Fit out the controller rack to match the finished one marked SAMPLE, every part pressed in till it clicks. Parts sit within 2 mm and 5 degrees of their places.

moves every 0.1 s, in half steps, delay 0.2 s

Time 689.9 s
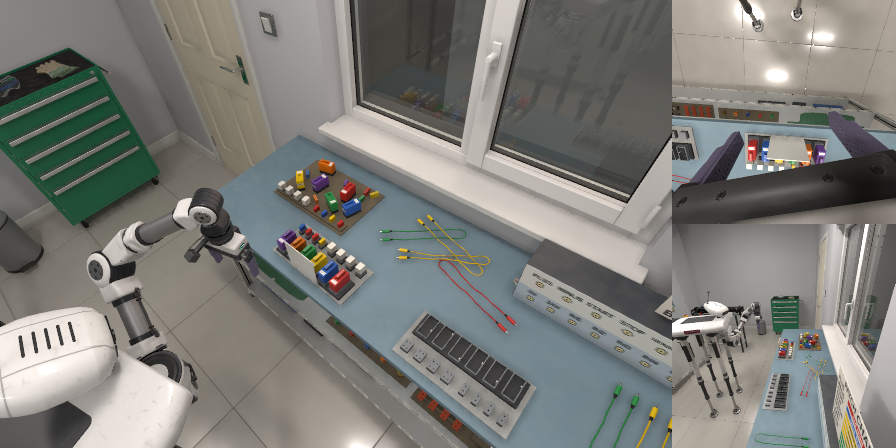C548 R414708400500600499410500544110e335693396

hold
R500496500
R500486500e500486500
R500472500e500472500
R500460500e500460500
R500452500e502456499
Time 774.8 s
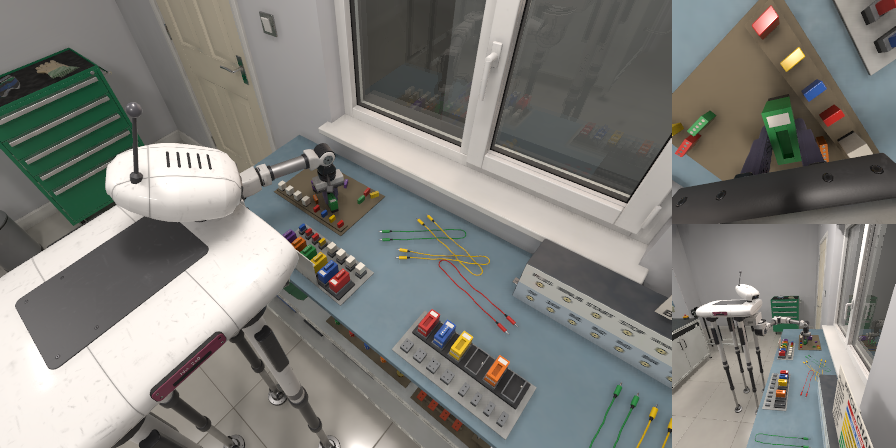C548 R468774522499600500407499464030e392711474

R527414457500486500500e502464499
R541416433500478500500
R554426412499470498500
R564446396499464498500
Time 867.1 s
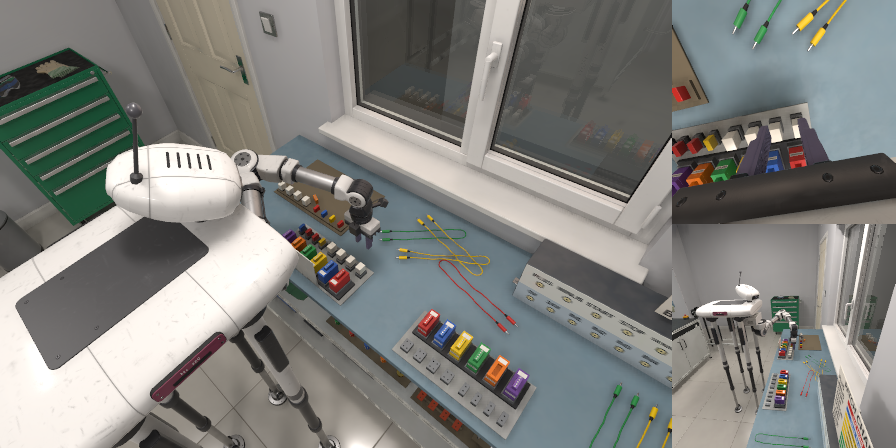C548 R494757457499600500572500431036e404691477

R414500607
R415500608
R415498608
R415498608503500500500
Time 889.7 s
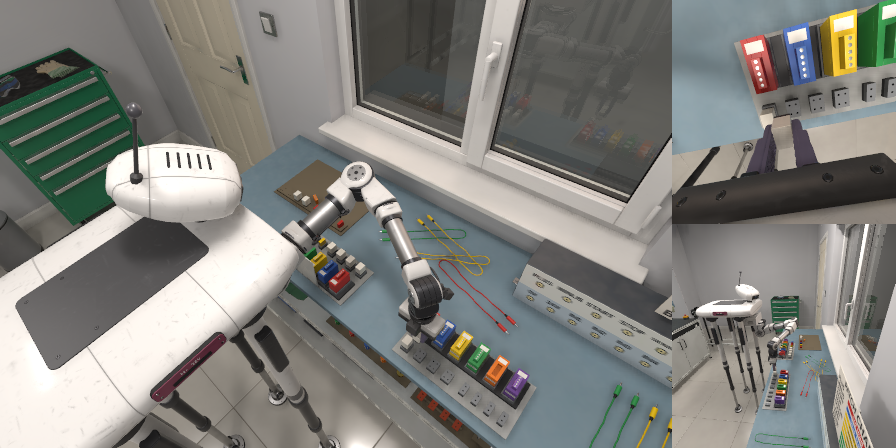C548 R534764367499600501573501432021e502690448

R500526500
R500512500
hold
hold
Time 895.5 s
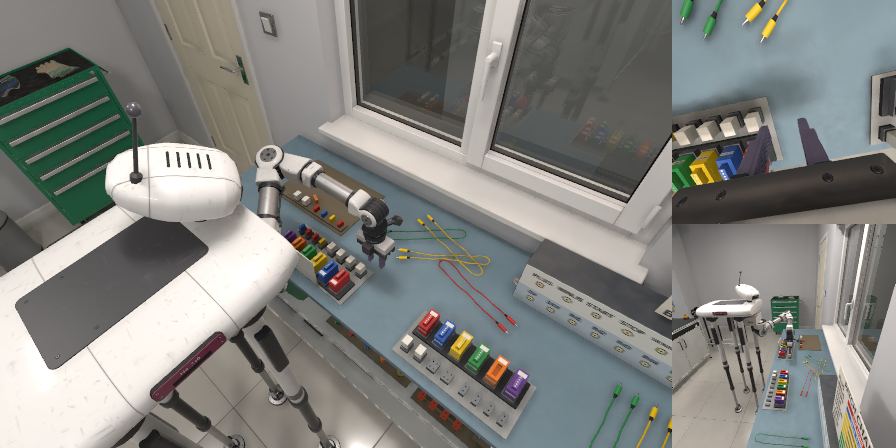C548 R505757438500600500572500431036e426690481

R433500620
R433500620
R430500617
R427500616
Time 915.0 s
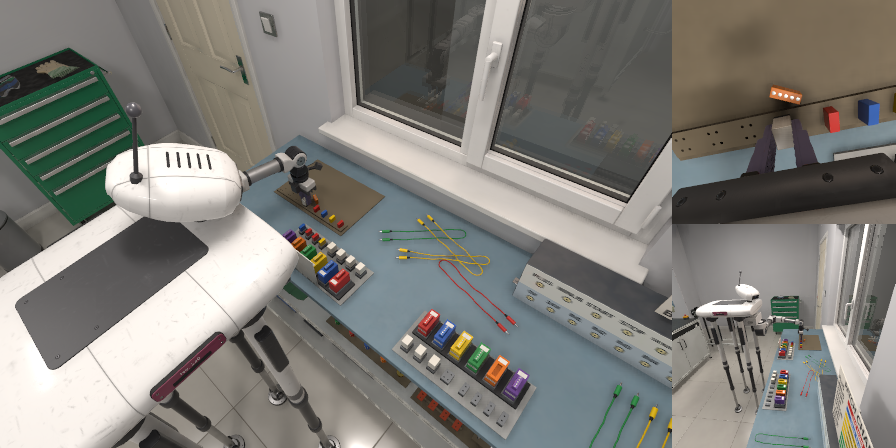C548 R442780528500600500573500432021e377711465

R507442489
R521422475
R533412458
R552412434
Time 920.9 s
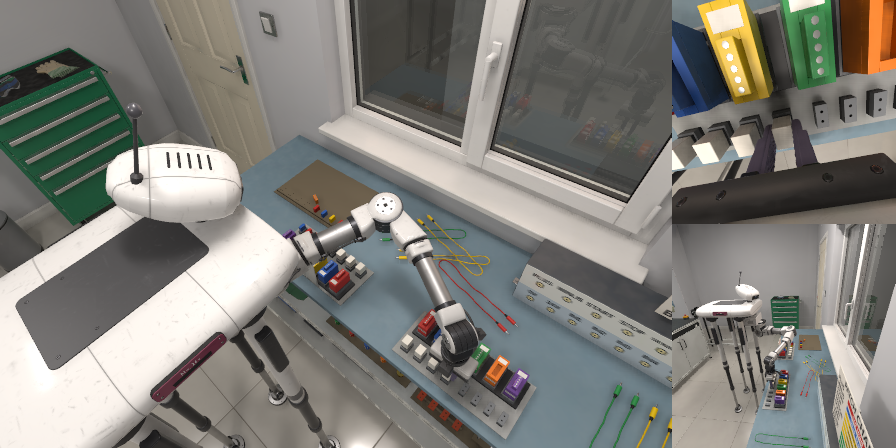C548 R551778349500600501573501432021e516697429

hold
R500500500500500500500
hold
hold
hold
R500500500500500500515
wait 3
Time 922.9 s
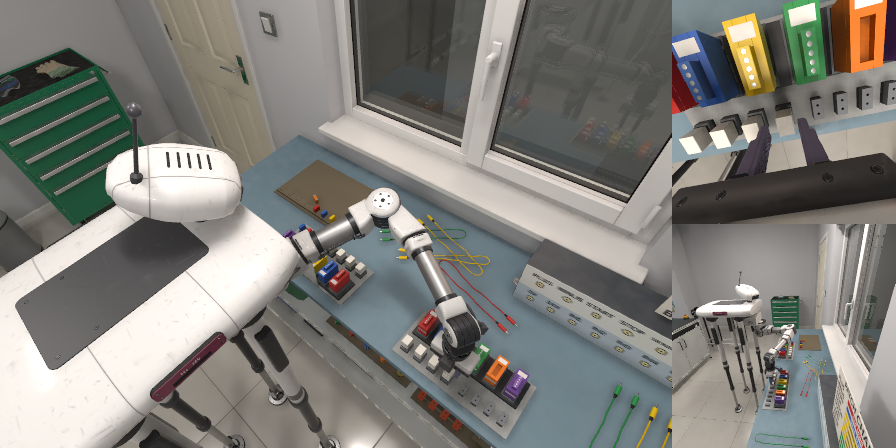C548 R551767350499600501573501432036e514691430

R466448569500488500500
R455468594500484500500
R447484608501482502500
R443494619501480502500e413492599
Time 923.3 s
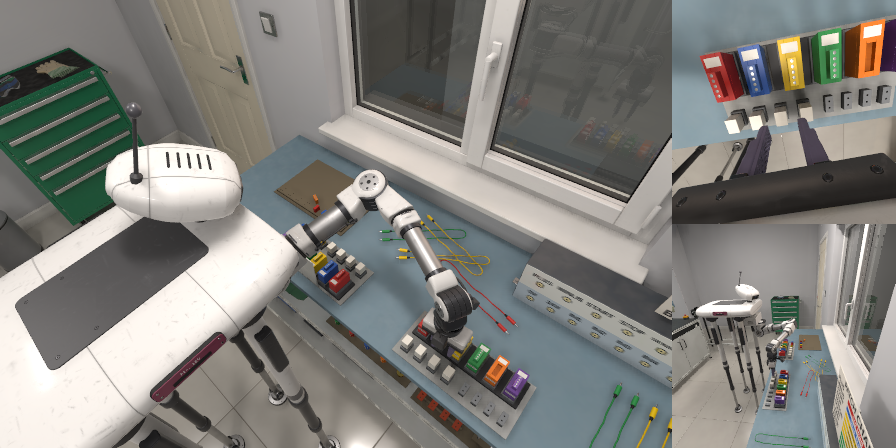C548 R544755363500600501578500438036e504683443

R439500622500480500500e406524606
R438502623498480501500e396532600
R439502625500480503500e383518591
R439500625501478502500e373506575
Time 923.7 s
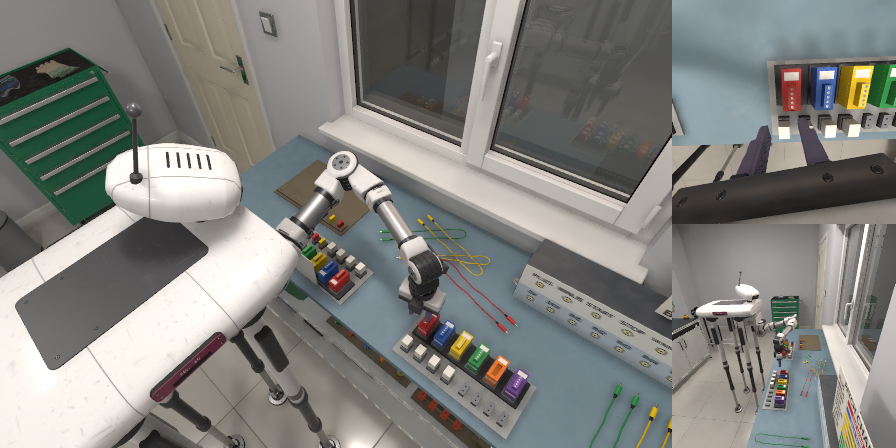C548 R532754388500600500586500449036e484685464

R438500623501478502500
R435502623500480500500
R437502622500480500500
R437502622501480502500
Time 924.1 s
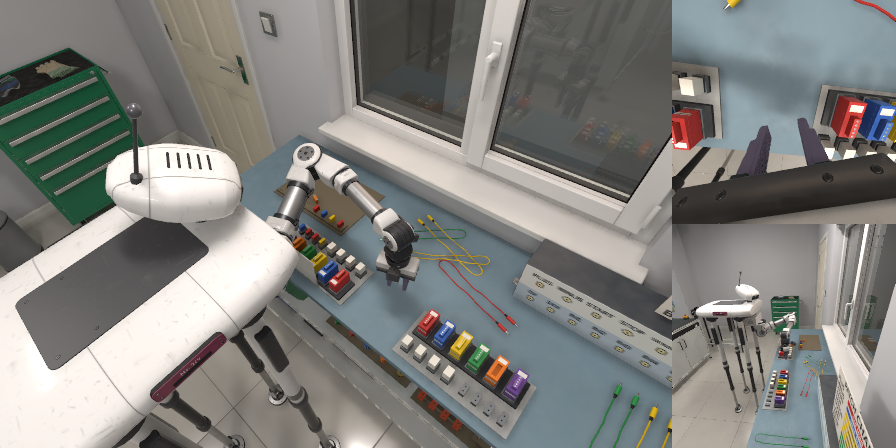C548 R519754413500600500593500463036e456686478

R438500623501480502500
R435500623501478502500e360516503
R435500623502478499500
R437500622502480499500
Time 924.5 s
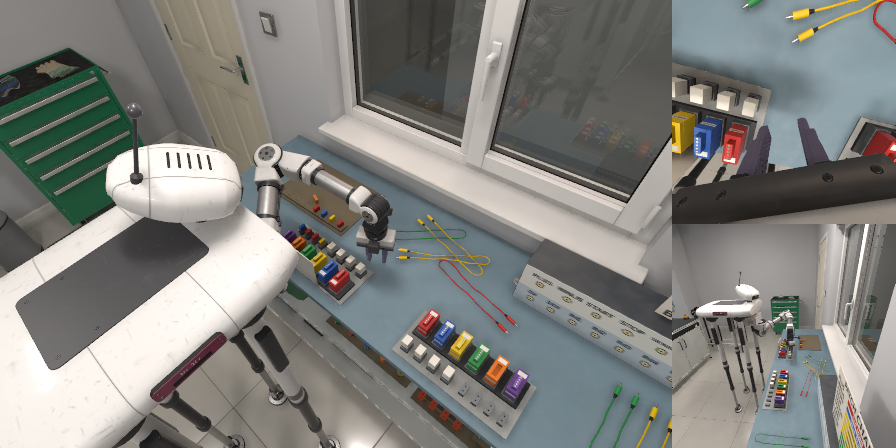C548 R505754439499600500597501477036e426688481

R437500622501480502500
R435506620501480502500
R434512621501478502500
R434520621500478500500
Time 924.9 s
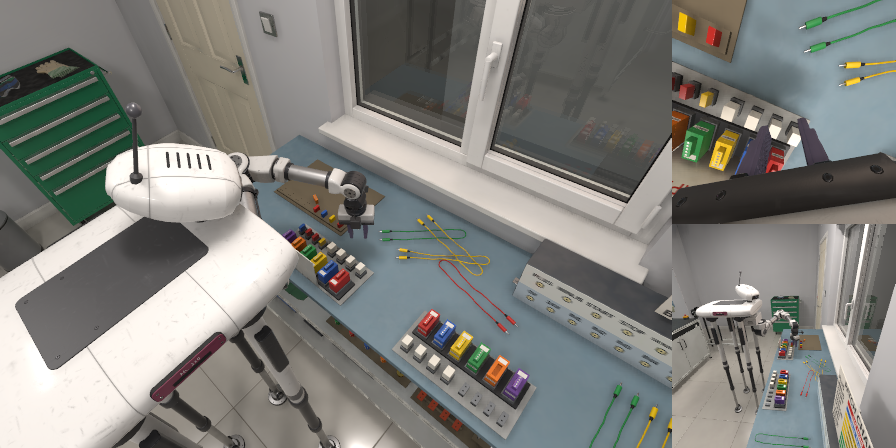C548 R491754463500600500600500492036e402691476

R434528621500480500500e439526475
R434534621503480500500e449532479
R433538620503480500500
R433538620503480500500
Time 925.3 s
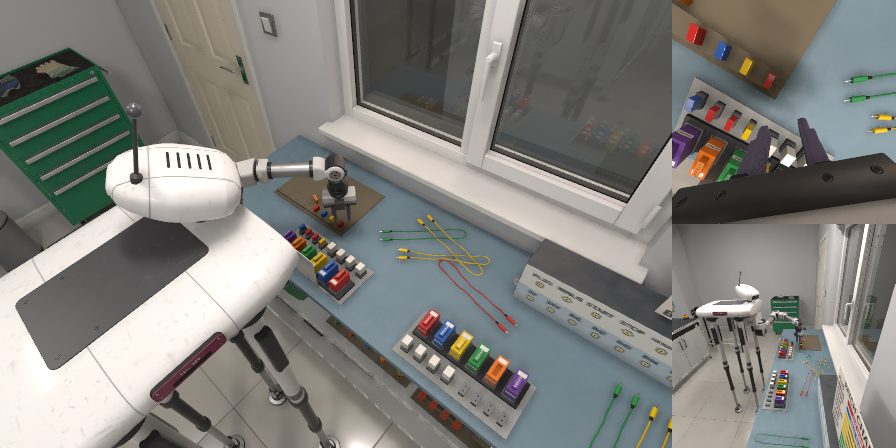C548 R477760488500600499600500507036e388696471

R433540620500480500500
R433540620500478500500
R437540616502480499500
R444536602503482500500
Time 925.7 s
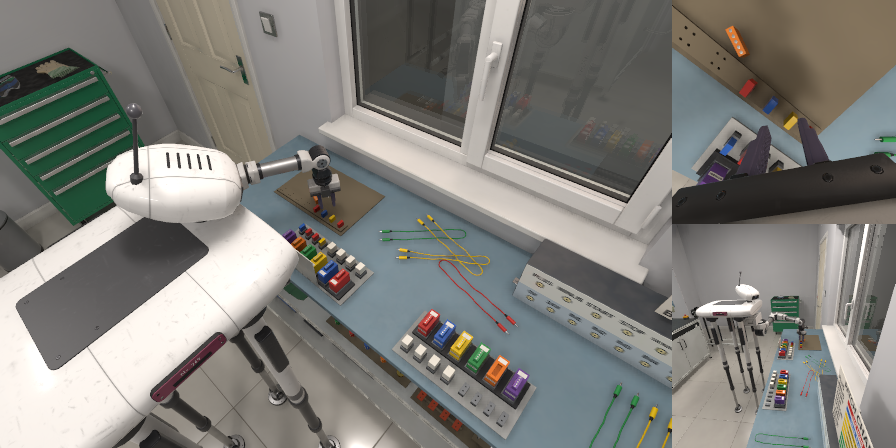C548 R462768513500600499598500521036e384702469

R452532586503486500500
R468524562503490500500
R480516539503494500500
R492508519
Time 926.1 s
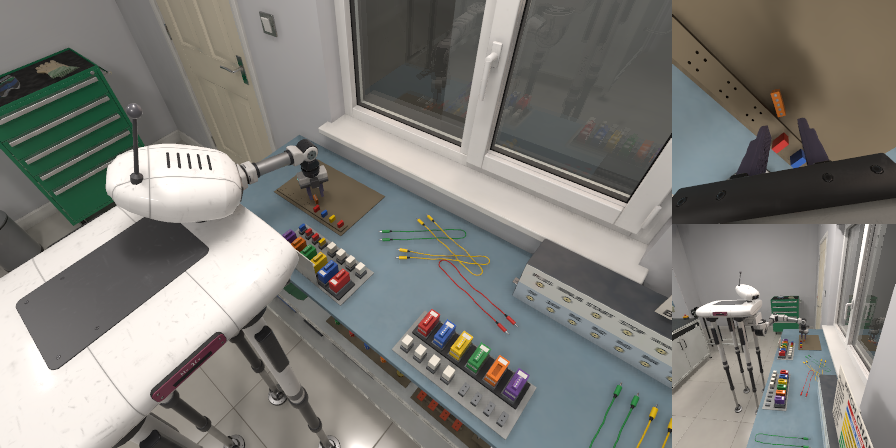C548 R451775530500600499595500532036e385706470

R496502508500498500500
hold
R501500502
hold
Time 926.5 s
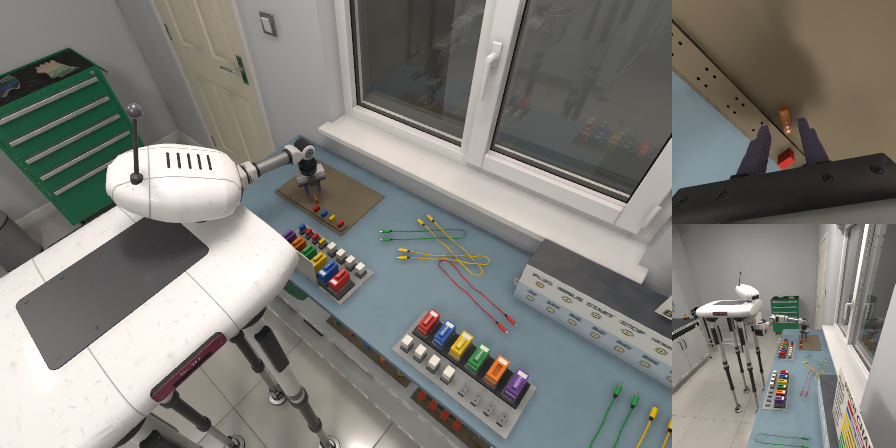C548 R450776533500600500594500533036e385707470

hold
R503504500500500500490
R504508499
R504512499
R503516500
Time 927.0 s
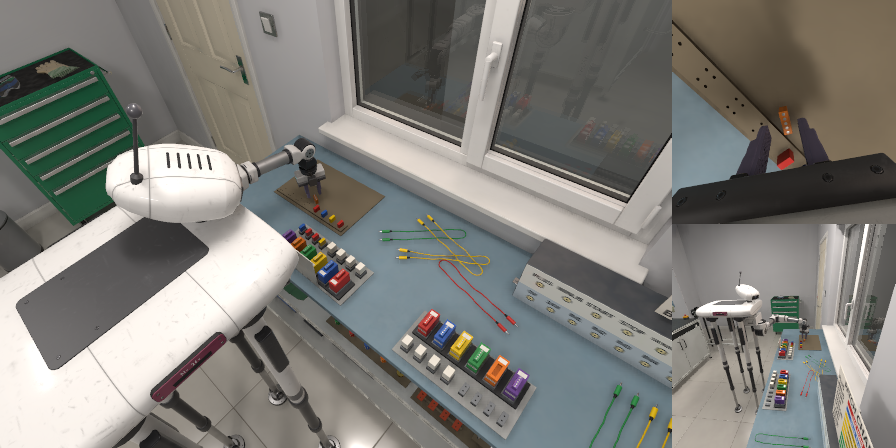C548 R450776533500600500594500533036e386707471

R501522502
R501524502
R500518500
R500510500
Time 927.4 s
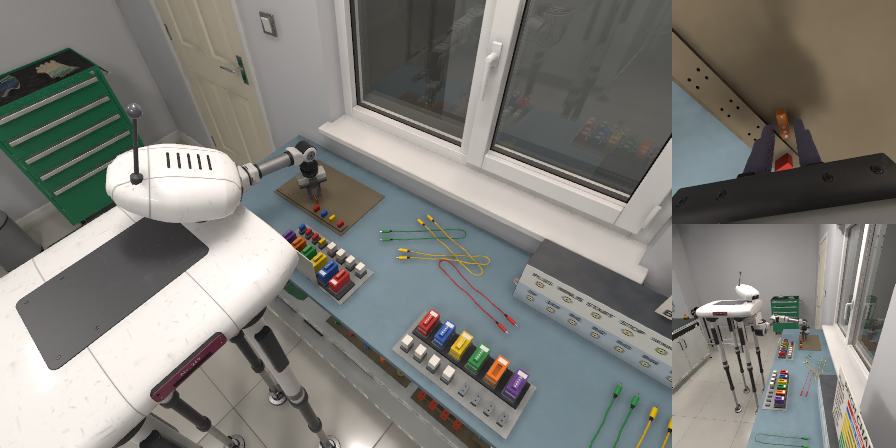C548 R451780533500600500594500533026e386709471

hold
R500502500
hold
hold
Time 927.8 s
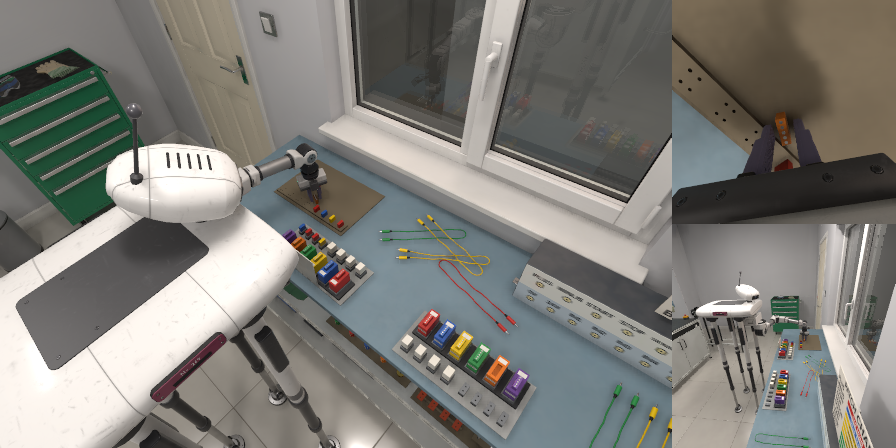C548 R451782533500600500594500533026e386710471

R500500500500498500474
hold
hold
hold
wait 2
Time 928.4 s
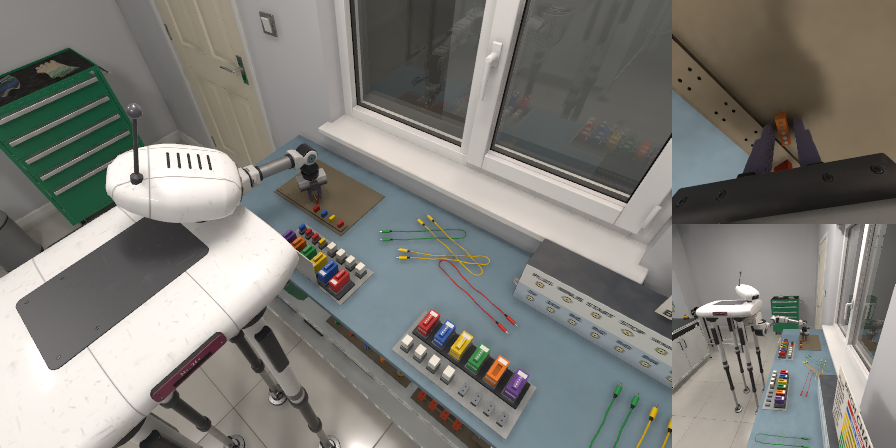C548 R451782533500600500594500534015e386710471

hold
hold
R500494500
R500484500
R502464496500502500500
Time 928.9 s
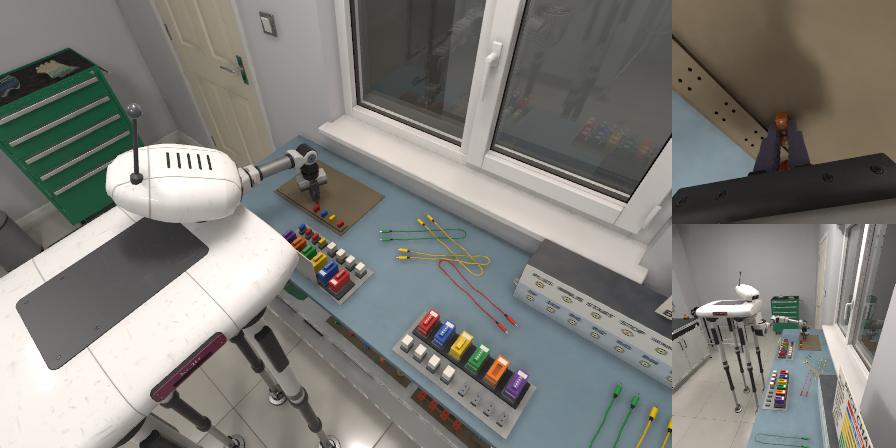C548 R451782533500600500594500534011e386710471

R505444491
R517424476500504500500
R530414458500508500500e494460492
R545416432500512500500
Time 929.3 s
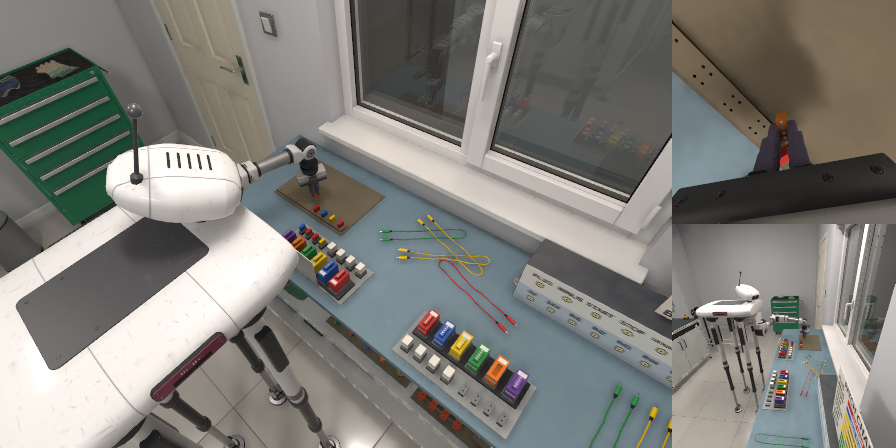C548 R452771531500600500595500533011e386704470

R559430411498514501500
R570452396498516501500
R578472390498518501500
R580488386498520501500
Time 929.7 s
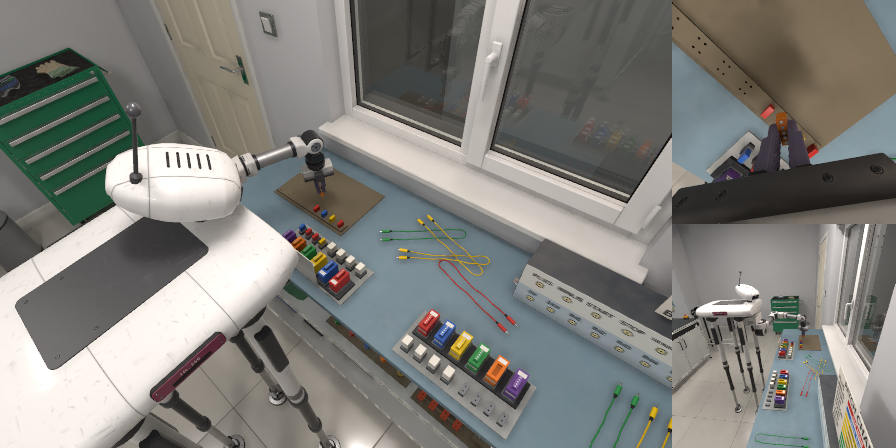C548 R464757514500600501597500523011e386696469

R578496384497520500500
R580500383499520498500e541498521
R580502383499520498500
R580502383500520500500
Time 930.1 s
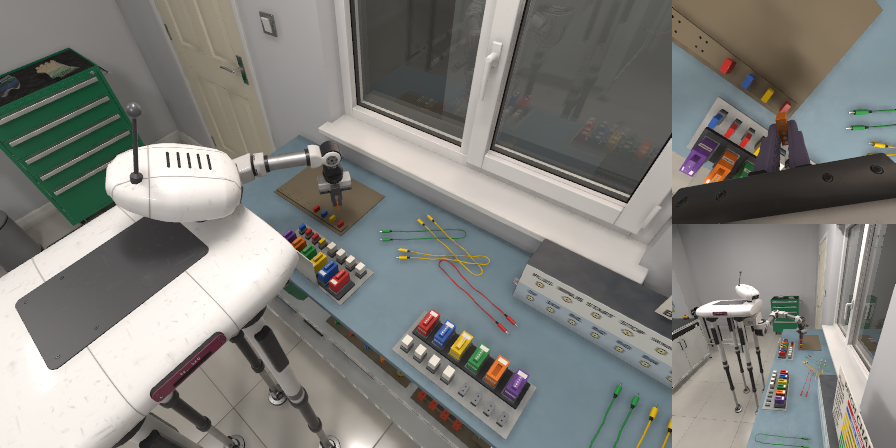C548 R480755491499600500600500509011e392693472

R578502384498518501500
R578500384497518500500
R578500384497520500500
R580500386499520498500e609496522
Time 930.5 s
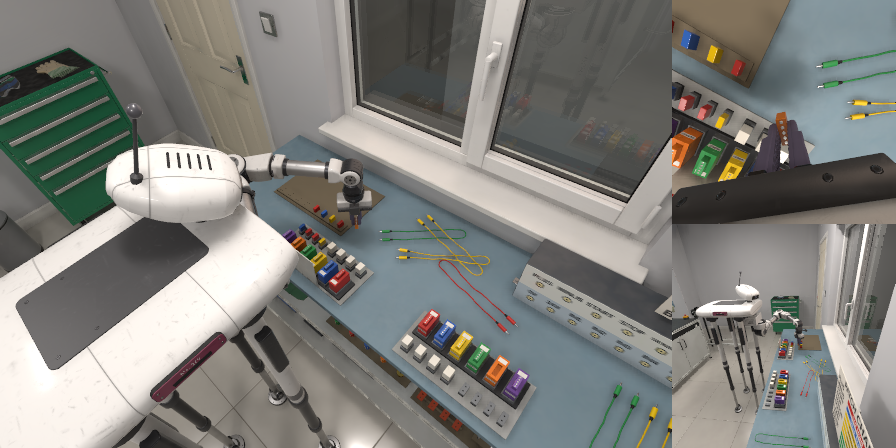C548 R497755467499600500600501496011e408690478

R580502386500520500500e622498516
R580500386500520500500
R577500385500520500500
R577500385499518498500
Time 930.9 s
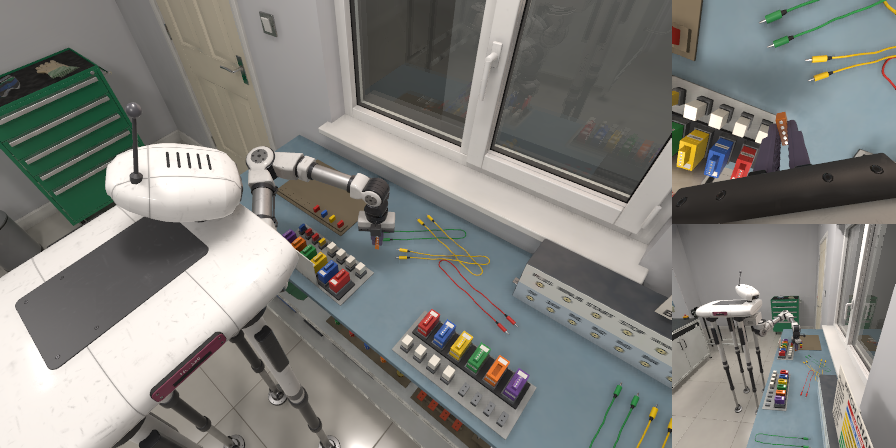C548 R514755444499600501598501481011e433689481

R577500385499518498500
R580500386499520498500e636504464
R580500386499520498500e634506452
R580500386500520500500e629508443
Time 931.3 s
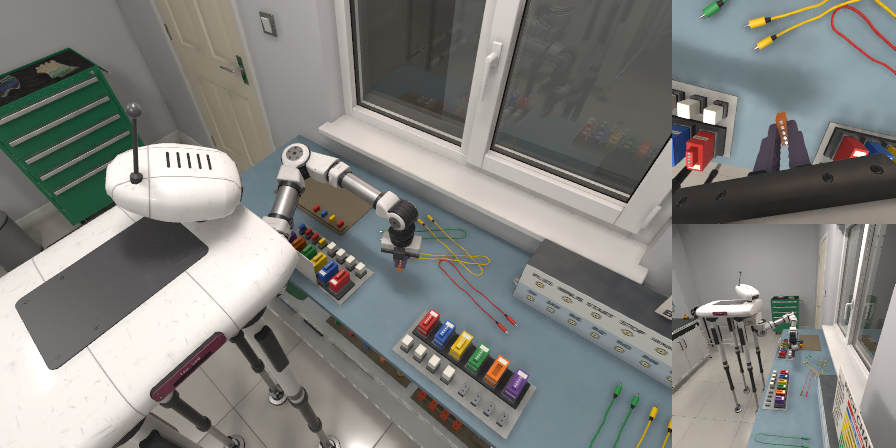C548 R530755420499600501595501468011e461688477

R580500386500518500500
R578500384499518498500
R578498384499520498500
R580498386499520498500
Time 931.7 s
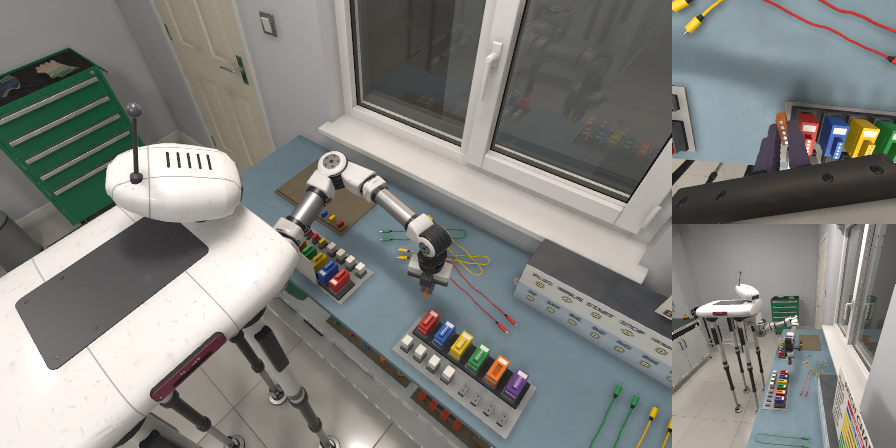C548 R547755396499600501590502456011e488689463

R580500386499520498500
R581500387499520498500
R579500389499518498500
R576502394500518497500
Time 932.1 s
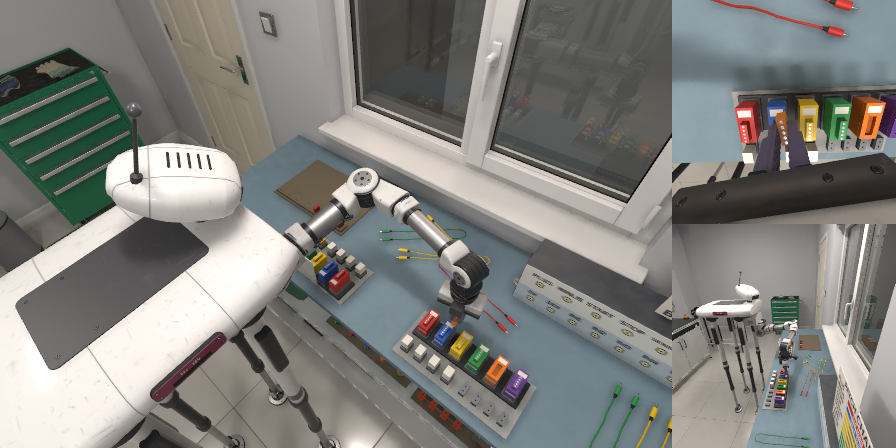C548 R563755373498600501582502443011e507691442

R570506402500516497500
R558518422500514500500
R544530443499510498500
R529536466499506498500
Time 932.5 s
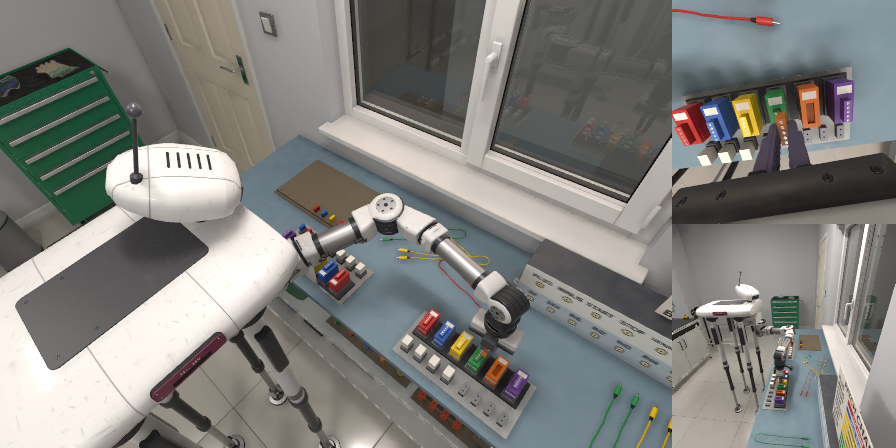C548 R577757352498600501575502434011e519695419

R516532485
R506522495
R503512500
hold
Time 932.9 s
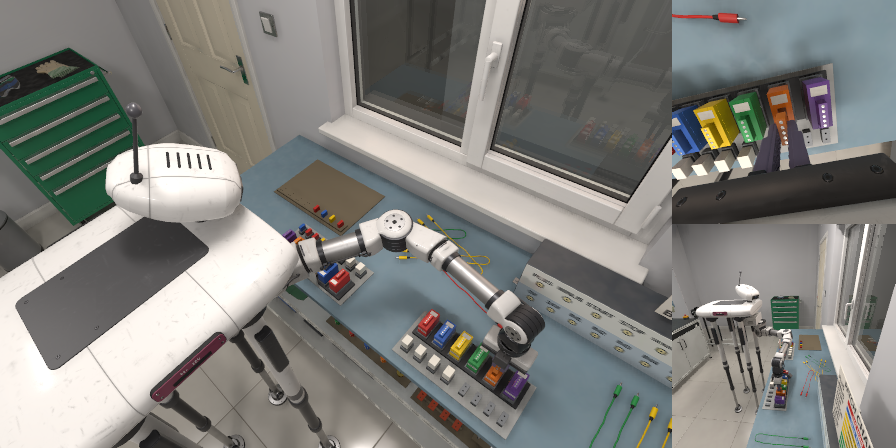C548 R581763347499600501573501432011e521699413

hold
hold
R498502501502502499500
R498506501
R498508501500502500500
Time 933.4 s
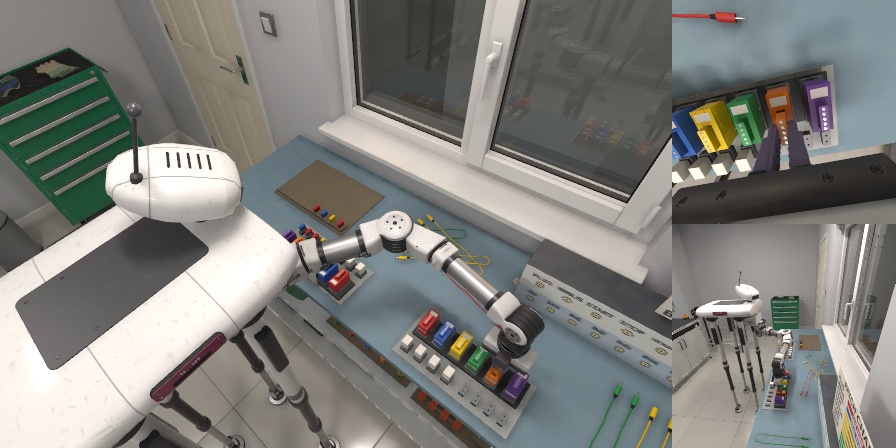C548 R581764347499600501573501432011e521699413

R500510500
R500512500
R500516500
R500518500
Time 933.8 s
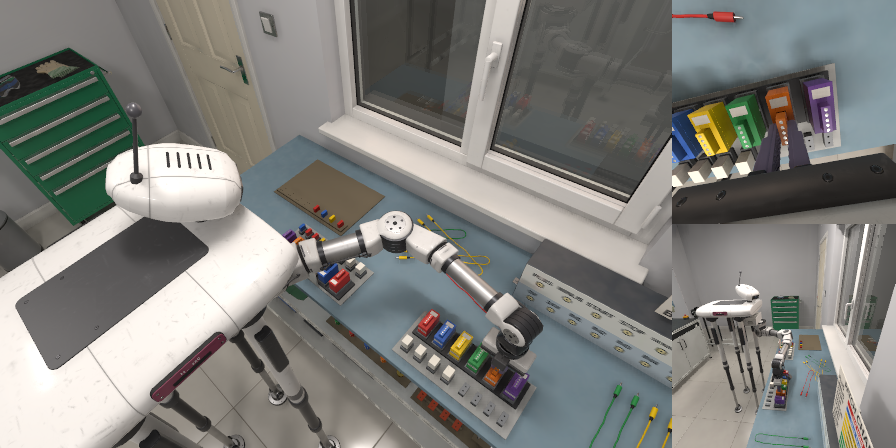C548 R581766347499600501572501431011e521700414

R500516500
R500512500
R500512500
hold
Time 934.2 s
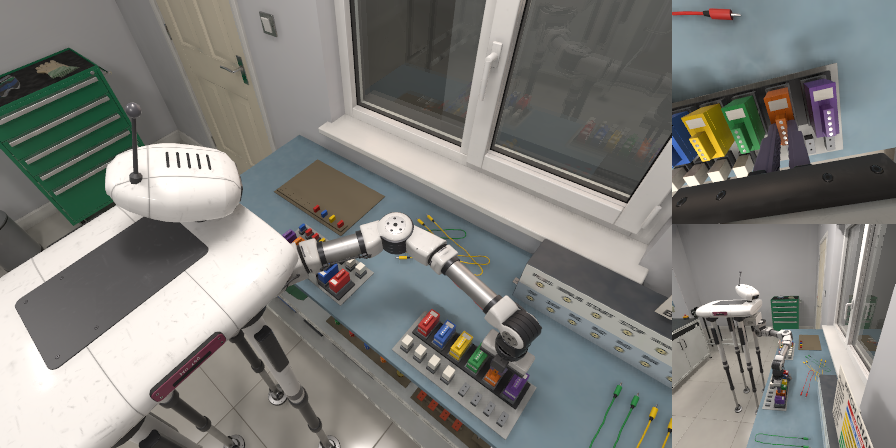C548 R581768347500600501572501431011e521701413

hold
R500508500
R500504500
R500502500
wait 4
R500500500500500500515
hold
hold
hold
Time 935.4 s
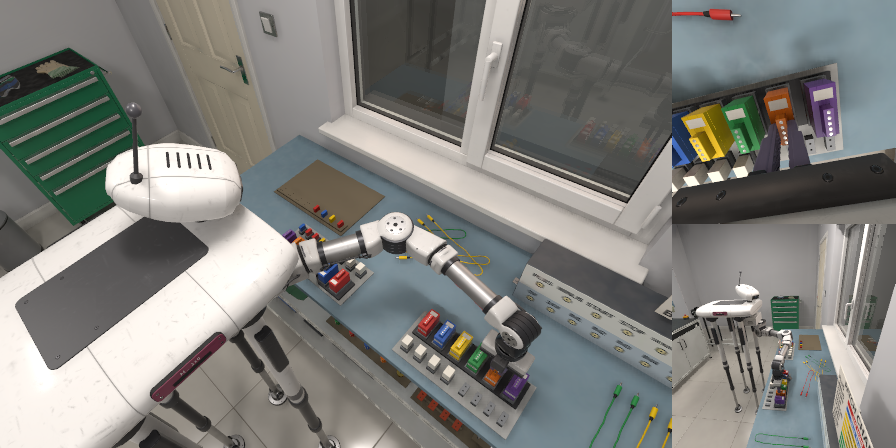C548 R581768347500600502572501431014e521701413

hold
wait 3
R500494500
R500486500
R498472504
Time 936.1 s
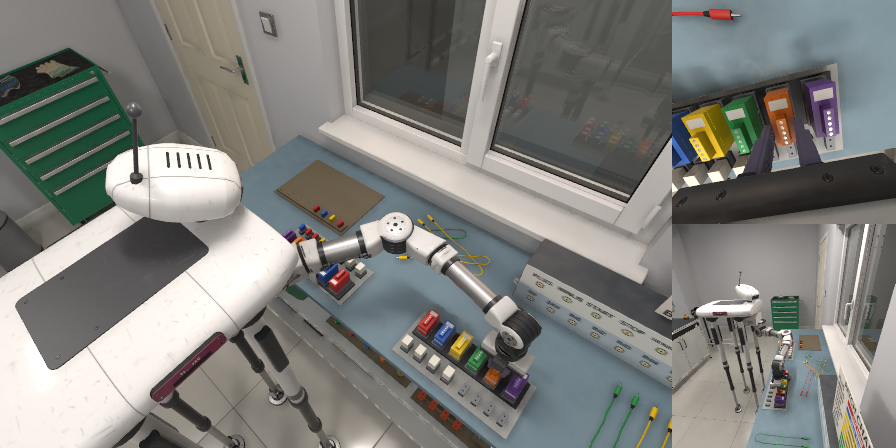C548 R581768347499600501572501431026e521701414

R495460509
R484460521
R471468537
R455482562
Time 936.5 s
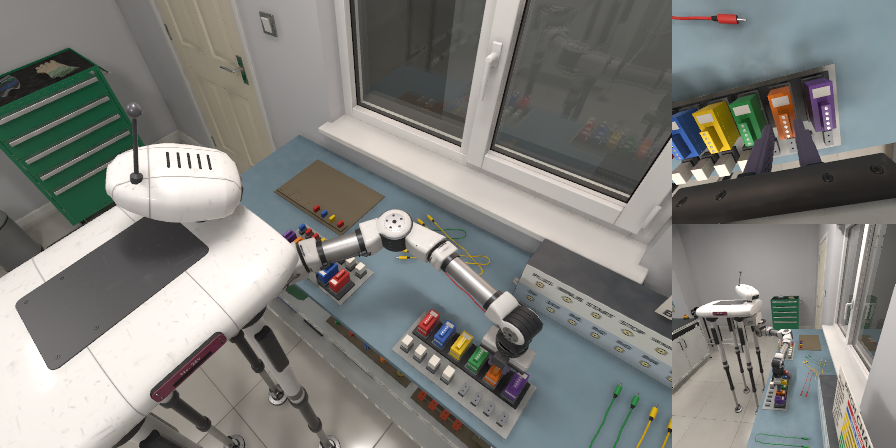C548 R580761349500600501572501431026e520697416

R443490582e464490594
R432498597
R426500605
R422500610
